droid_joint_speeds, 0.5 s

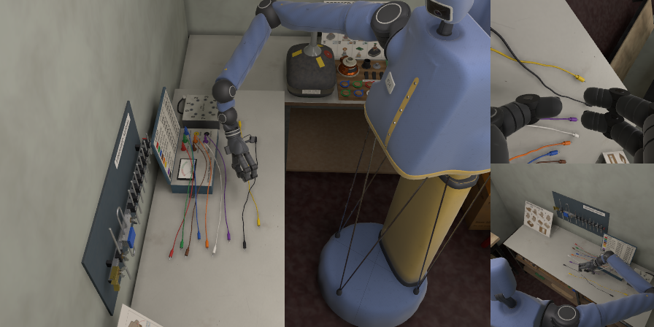R joints 60 54 -81 108 -55 10 30, 626 -137 927, -12 63 -77, -27 72 64, 22, tips 0 -23 159, 15 22 160, -15 22 160. Torso joints 865. Base. Camera 898 1048 2503, -14 -62 -77, -97 24 -2

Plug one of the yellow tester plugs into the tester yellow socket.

[0.27, -0.41, -0.22, 0.06, -0.40, -0.46, -0.50, 0.85, 0.000, 0.000, 0.000, 0.000, 0.000, 0.000, 0.000, 0.000, 0.000, 0.000, 0.000, 0.000, 0.000]
